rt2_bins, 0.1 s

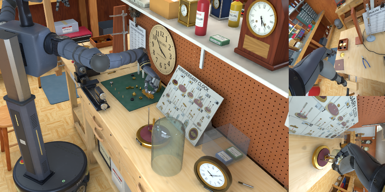R 185 -718 206, -61 -4 -79, 12 -99 -5, 9, tips 15 29 124, 16 62 125, 7 45 63, -10 43 56, -22 42 51. L 540 175 456, 0 0 -100, -100 0 0, 96, tips 15 12 123, 21 -106 124, 4 -106 125, -13 -107 122, -28 -104 102. Base. Camera -1114 -1381 1111, 74 40 -54, 48 -88 0

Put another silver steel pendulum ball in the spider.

0 115 117 132 129 128 122 255 128 128 128 128 128 128 128 128 128 128 128 128 128 128 128 128 128 128 128 128 128 0 128 128 128 128 128 128 128 128 128 128 128 128 128 128 128 128 128 128
